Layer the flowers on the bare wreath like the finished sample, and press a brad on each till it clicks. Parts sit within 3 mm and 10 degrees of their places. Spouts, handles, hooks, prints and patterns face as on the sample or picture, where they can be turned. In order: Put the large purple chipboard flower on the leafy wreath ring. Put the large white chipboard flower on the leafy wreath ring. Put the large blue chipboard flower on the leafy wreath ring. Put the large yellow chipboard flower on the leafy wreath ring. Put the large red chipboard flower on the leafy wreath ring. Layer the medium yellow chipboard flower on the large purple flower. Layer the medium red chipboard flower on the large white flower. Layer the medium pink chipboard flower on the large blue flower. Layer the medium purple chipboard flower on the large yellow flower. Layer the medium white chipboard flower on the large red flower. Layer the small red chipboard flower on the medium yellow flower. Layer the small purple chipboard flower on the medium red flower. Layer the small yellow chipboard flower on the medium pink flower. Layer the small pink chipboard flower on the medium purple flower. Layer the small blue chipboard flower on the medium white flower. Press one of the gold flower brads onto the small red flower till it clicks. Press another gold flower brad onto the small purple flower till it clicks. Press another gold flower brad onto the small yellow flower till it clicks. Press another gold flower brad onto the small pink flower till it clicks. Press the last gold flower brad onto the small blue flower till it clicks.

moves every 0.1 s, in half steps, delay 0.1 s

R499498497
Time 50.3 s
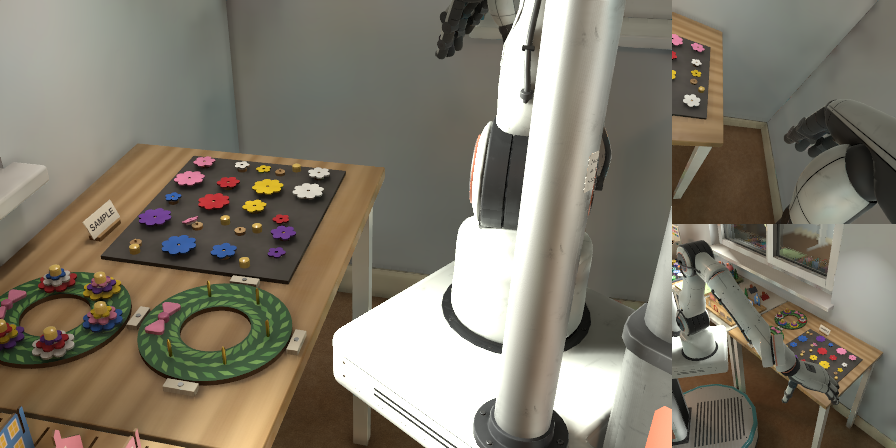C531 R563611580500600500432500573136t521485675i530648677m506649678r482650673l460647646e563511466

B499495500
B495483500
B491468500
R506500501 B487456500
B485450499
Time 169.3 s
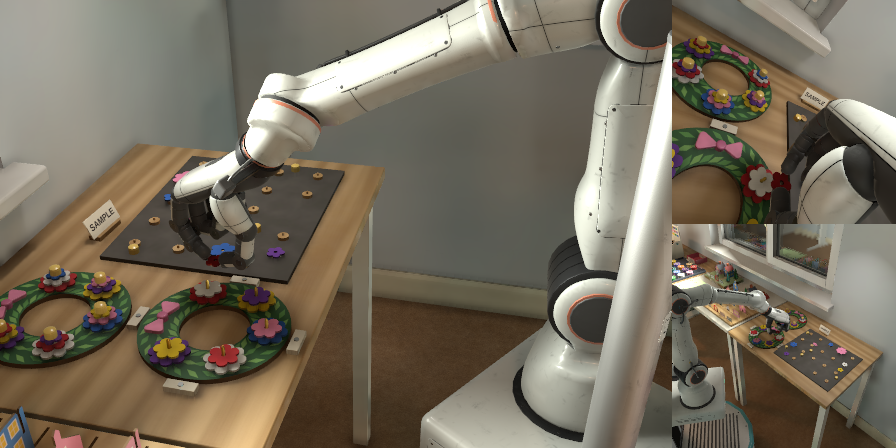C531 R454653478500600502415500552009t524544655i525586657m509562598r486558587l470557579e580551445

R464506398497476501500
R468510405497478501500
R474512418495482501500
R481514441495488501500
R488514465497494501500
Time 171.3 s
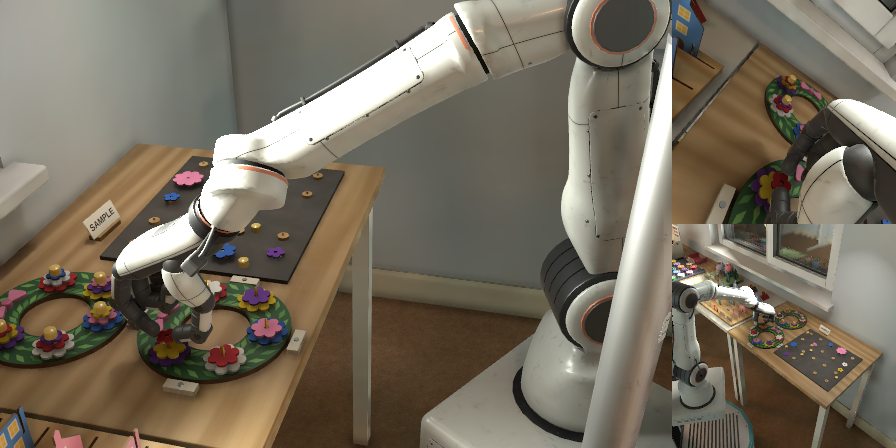C531 R444661447501600500406500534009t524544655i525586657m509562598r486558587l470557579e570551444

R500510500
R502508501
hold
R502500501
hold
hold
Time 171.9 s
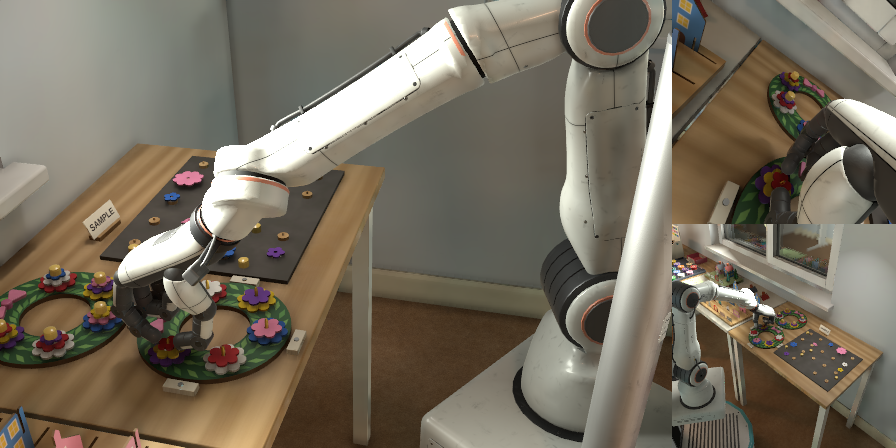C531 R443663447500600500406500534009t524544655i525586657m509562598r486558587l470557579e568552444

Rt500501499
Rt500501500i500499500
Rt500499500i500501500
Ri500502500
Rt500497500i500503500
Rt500494500i499507500m500500503r500499502l500499502
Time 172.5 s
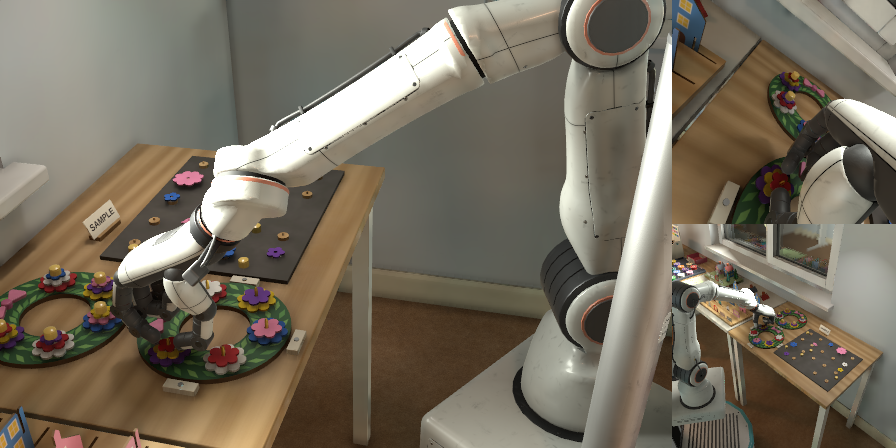C531 R443663447500600500406500534010t524543655i525587657m509562598r486558587l470557579e568552444

Rt499491500i498511499r500500503l500500502
Rt500494500i499509499m500500505r500500503l500500502
Rm500500504r500500503l500500502
Ri500501500m500500504r499500503l501499503
R502496501l501500502
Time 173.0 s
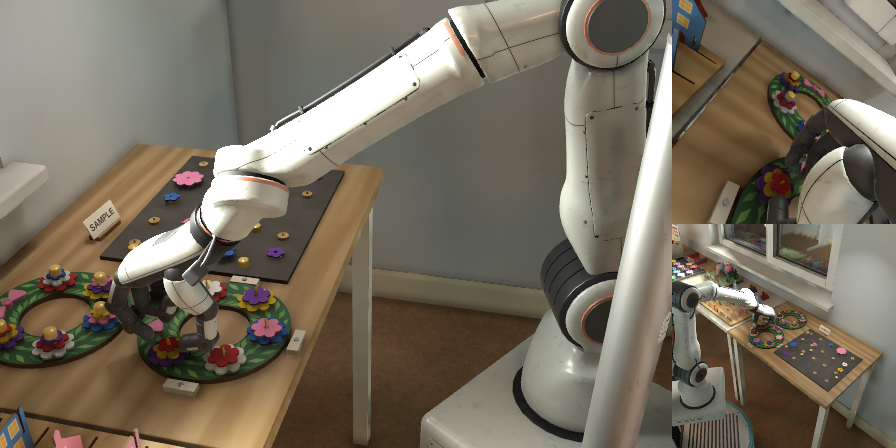C531 R443663447500600500406500534024t524535655i524598656m509562604r486558591l469556582e568552444

R502488504r500499502l501500502
R507482508
R516480528
R526482550
R537484575
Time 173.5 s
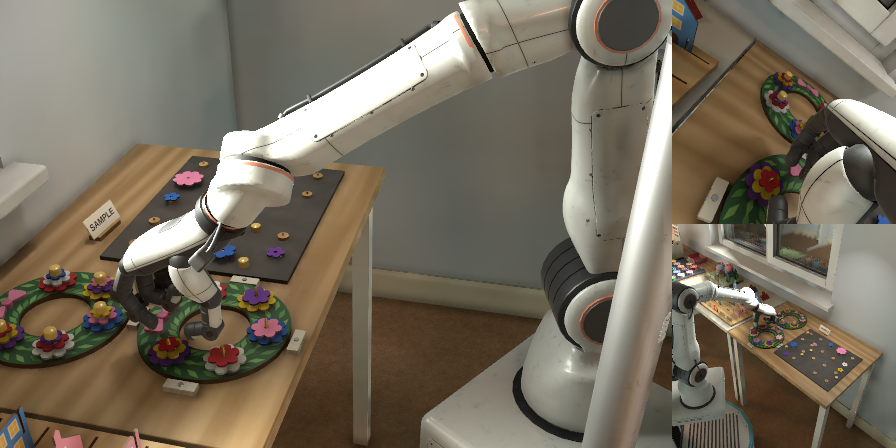C531 R446660451500600500406500534024t524535655i524598657m509562605r486557594l470556584e571551444

R547486590500502500500
R551490599
R551496599500502500500
R551500599501504498500
R551500599
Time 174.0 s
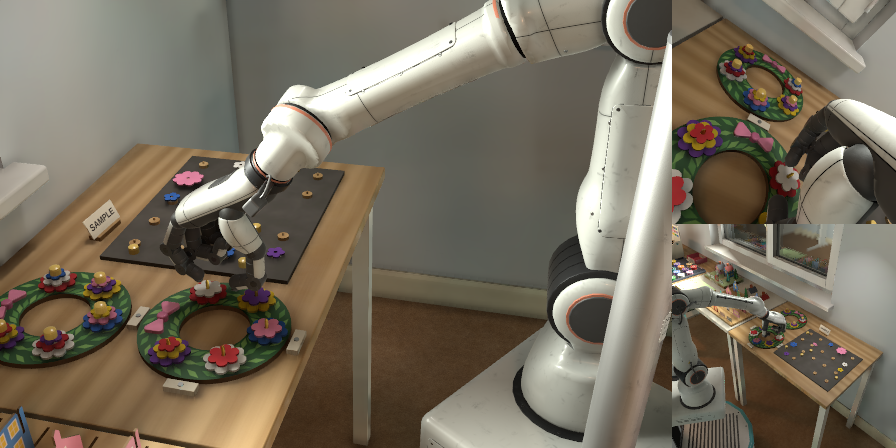C531 R458658476499600499407500536024t524535655i524598657m509562605r486557594l470556584e581551444

R551504599503502499500
R551508599503502499500
R548514593501504498500
R541518577
R527520553
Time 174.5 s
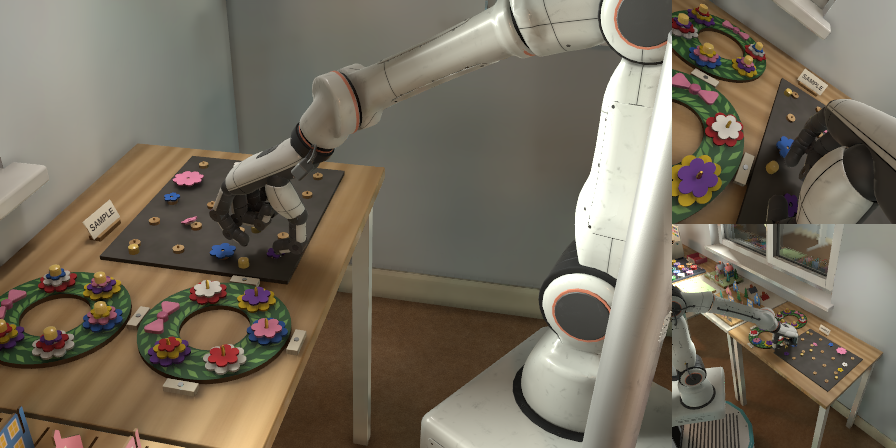C531 R471660502499600499408500538024t524535655i524598657m509562605r486557594l470556584e583551444

R517520531
R508512514
R502504504503500499500
hold
hold
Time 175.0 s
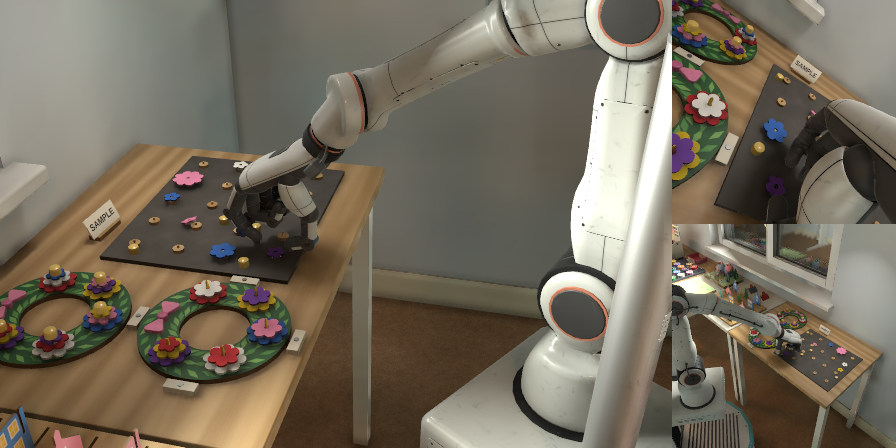C531 R474663508500600500408500538024t524535655i524598657m509562605r486557594l470556584e580551445

R503506499t500504500i500497500
R502516501t500506500i500495500
R502520501
R502518501i501495500
Ri501495500
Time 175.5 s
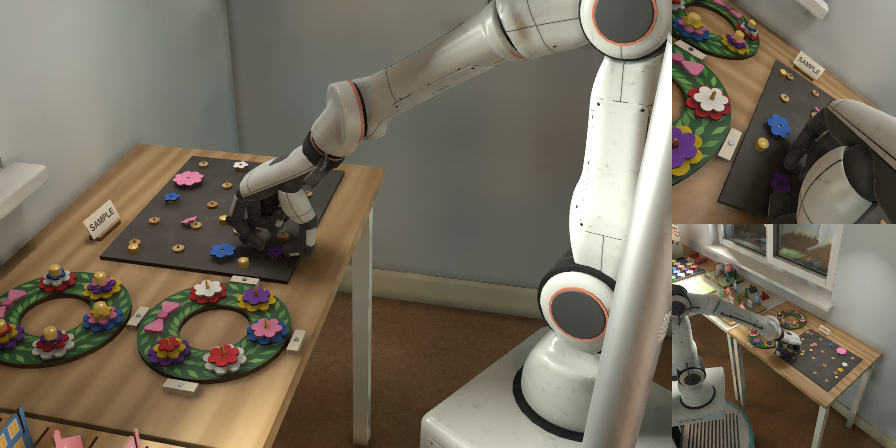C531 R474667508500600500408500538017t524540655i524594657m509562605r486557594l470556584e579551446

R501502498t500501500i501495500
Rt500502500i500495500
Rt500503500i500495500
Rt500504500i500495500
Rt500499500i500499500
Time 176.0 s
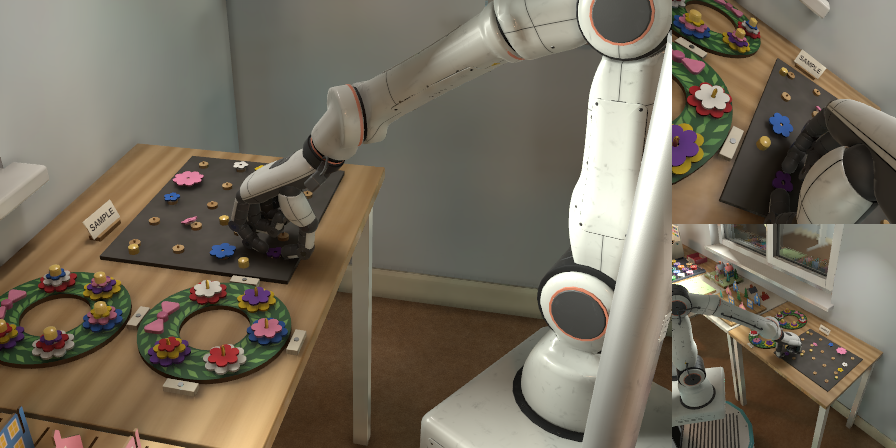C531 R474668508500600500408500538010t524543655i525587657m509562605r486557594l470556584e578551447

Rt500501499i500498499m500500498r500500498l500500499
Rm500500496r500501496l500500497
R502498501t501503499i501497499m500500496r500500496l500500496
R502496501m500500496r500501496
R500488500m500500497l501501498
R500478496i500498499m500500497r499501498l501501498
R499464481
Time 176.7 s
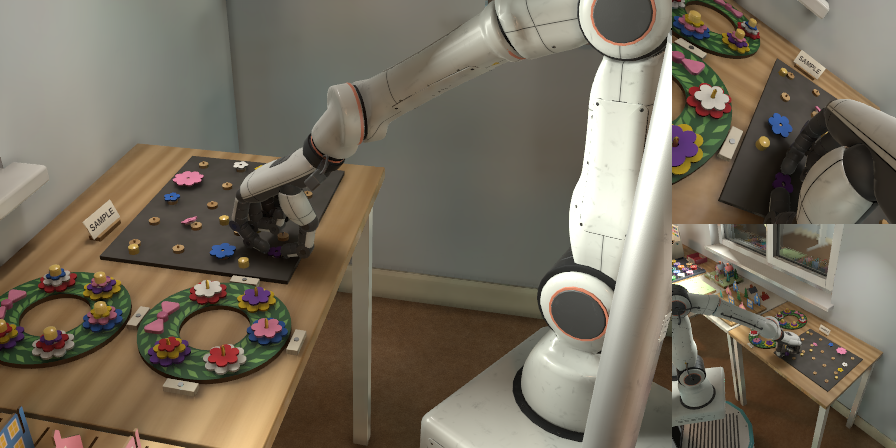C531 R474667508500600500408500539009t525543654i526585657m509562599r486558588l470556580e579551446

R494458462500502500500l500500499
R489456436500504500500
R486462413500506500500
R485470399500506500500
R483478395500506500500
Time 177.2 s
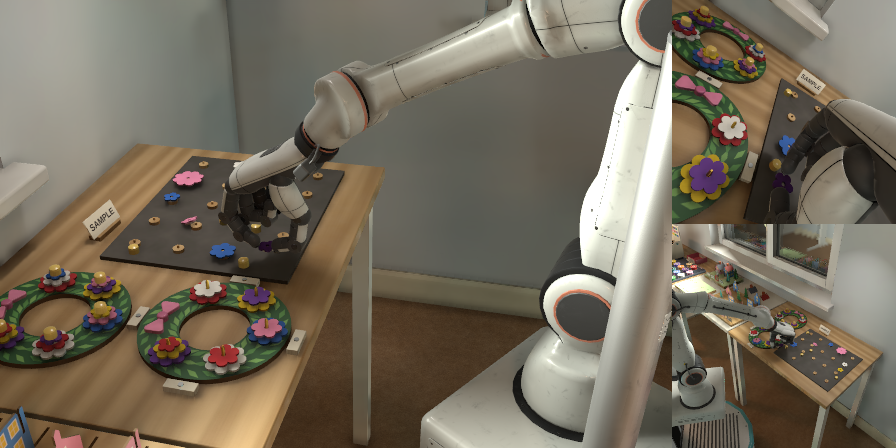C531 R472656494500600500409500541009t525543655i525585657m509562598r486558587l469557579e588551441

R480486391497506501500
R482492392497508501500
R481498389497508501500
R482502392498506499500
R483508402497504498500
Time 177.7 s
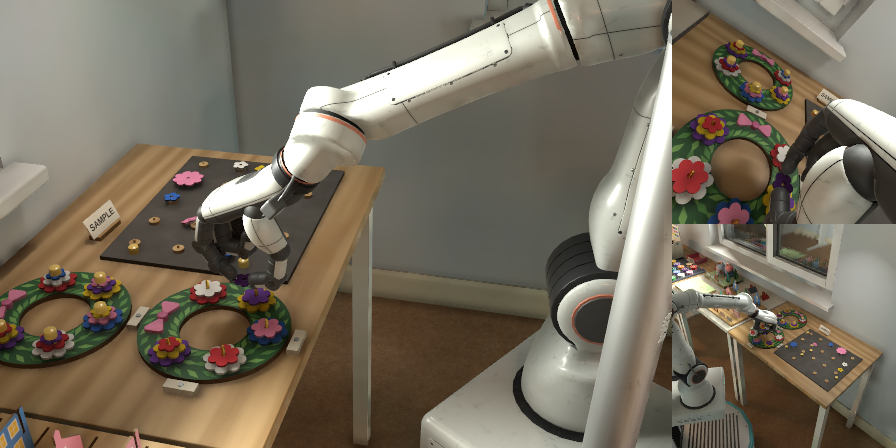C531 R466653465499600502412499547009t525543655i525585657m509562598r486558587l469557579e595552443

R486512418496504500500
R490516441
R496518467
R499512486
hold
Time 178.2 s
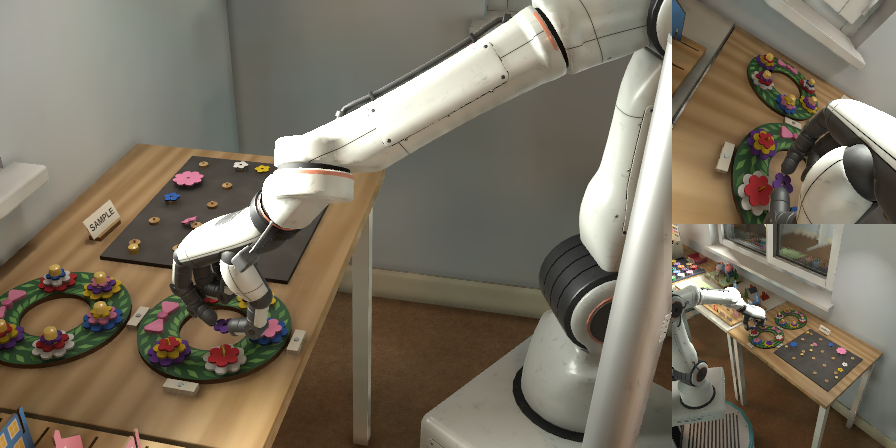C531 R463656446500600501413499550009t525543655i525585657m509562598r486558587l469557579e589551445

hold
hold
hold
R500502496
R496504491500502500500
